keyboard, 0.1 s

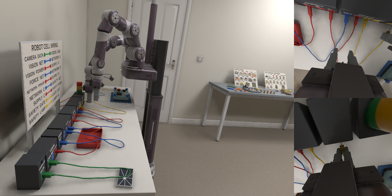R -371 469 1299, 0 100 -1, -14 1 99, 11. L -280 385 1137, -1 100 0, -14 0 99, 35. Base. Camera 1322, 3 29 96, 99 -12 0

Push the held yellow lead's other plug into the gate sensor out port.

R> x11 L> d8 r4 s4
